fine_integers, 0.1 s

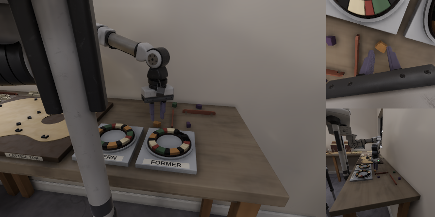R 423 -321 903, 0 0 -100, -22 97 0, 29. Base. Camera -157 -253 1220, 89 -14 -44, -14 -99 2
42283,-32129,90267,-3528,31210,-14,2932,0,0,0

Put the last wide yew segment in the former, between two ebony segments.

42083,-32065,90255,-9304,29999,-9,2932,-6,-3,0
